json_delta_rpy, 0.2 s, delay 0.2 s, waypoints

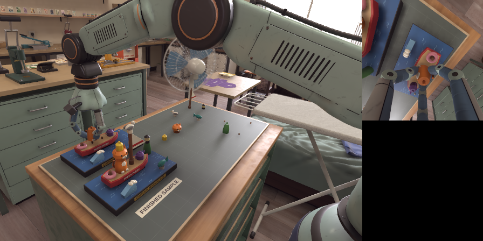R 678 100 97, 1 2 -100, 100 0 1, 25, tips 0 -18 145, 18 11 145, -19 11 146. Base. Camera 136 399 433, 52 -73 -44, -80 -60 6

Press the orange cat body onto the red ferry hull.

{"arm": {"position": {"x": 2.1, "y": 1.1, "z": -1.7}, "rotation": {"roll": 0.0, "pitch": -0.1, "yaw": 0.0}, "grip": 0.08, "thumb": {"thumb_x": 0.0, "thumb_y": 17.5, "thumb_z": -8.4}, "index": {"index_x": -25.0, "index_y": -11.2, "index_z": -14.1}, "middle": {"middle_x": 26.2, "middle_y": -14.9, "middle_z": -16.1}}, "base": {"forward": 0.4, "left": -0.6, "turn_left": 0.0}}
